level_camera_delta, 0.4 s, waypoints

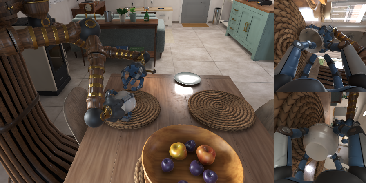R -96 603 817, 31 39 86, 76 -65 3, 110, tips 0 -62 178, 66 0 178, 0 67 178, -65 0 178. L -59 545 918, -33 21 -92, 61 -69 -38, 44, tips 0 32 179, 31 0 179, 0 -31 179, -31 0 179. Camera 1484, -1 54 84, 100 2 0

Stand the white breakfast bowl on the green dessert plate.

R500500499500500500485t500534489i451498484m500451484r548501484 L487502462499499501501t500498500i499500500m500501500r501500500
